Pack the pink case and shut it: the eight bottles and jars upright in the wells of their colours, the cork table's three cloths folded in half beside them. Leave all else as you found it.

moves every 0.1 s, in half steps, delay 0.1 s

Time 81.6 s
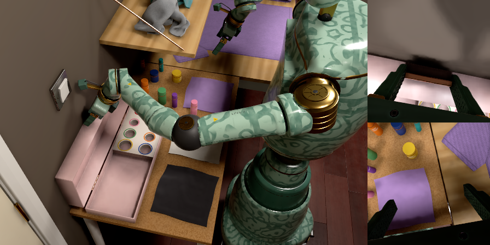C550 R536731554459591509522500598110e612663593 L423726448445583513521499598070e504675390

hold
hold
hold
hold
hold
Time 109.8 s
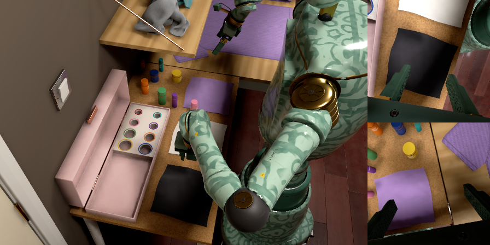C550 R536730554459591509522500598110e612662593 L510736411503599516598500479060e534671335

hold
hold
hold
hold
hold
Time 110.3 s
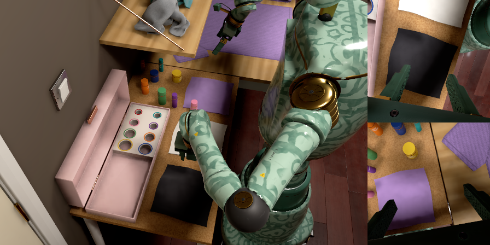C550 R536730554459591509522500598110e612662593 L510736411503599516598500479060e534671335

hold
hold
hold
hold
hold
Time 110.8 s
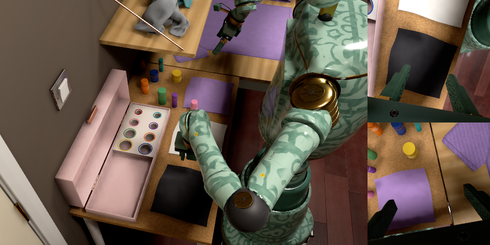C550 R536730554459591509522500598110e612662593 L510736411503599516598500479060e534671335

B500501500
B502509500
B504523500
B506536500
B508545500
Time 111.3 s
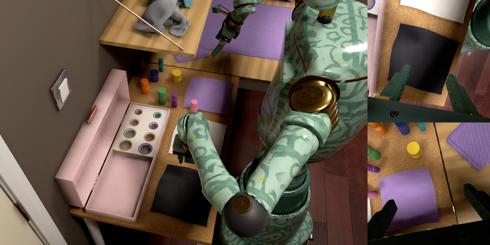C550 R534731548459591509522500598110e611662588 L508736406503599516598500479060e532671331

B509547500
B508542500
B505532500
B503518500
hold
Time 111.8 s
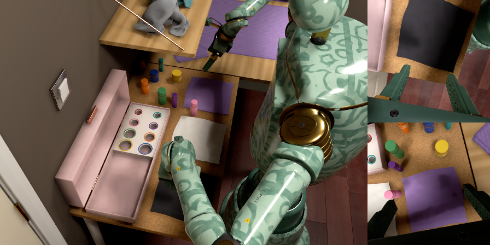C550 R525730527459591510522500598110e602662568 L499736385503599516598500479060e523671311

hold
hold
hold
hold
hold
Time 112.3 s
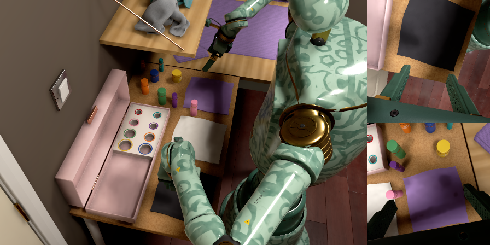C550 R525730527459591509522500598110e601662567 L499736385503599516598500479060e523671309

hold
hold
hold
hold
hold
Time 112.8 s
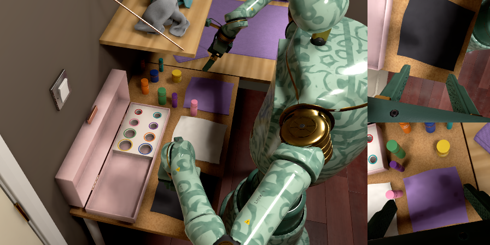C550 R525730527459591509522500598110e601662567 L499736385503599516598500479060e523671309

hold
hold
hold
hold
hold
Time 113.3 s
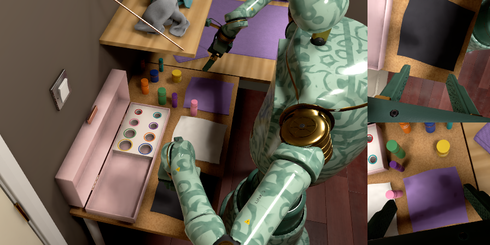C550 R525730528459591509522500598110e601662567 L499736385503599516598500479060e523671309

hold
hold
hold
hold
hold
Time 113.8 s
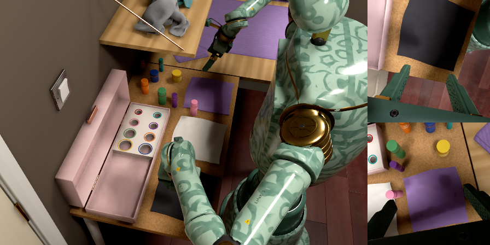C550 R525730528459591509522500598110e601662567 L499736385503599516598500479060e523671309

hold
hold
hold
hold
hold
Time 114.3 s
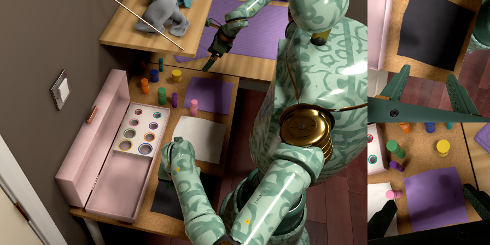C550 R525730528459591509522500598110e601662567 L499736385503599516598500479060e523671309

hold
hold
hold
hold
hold
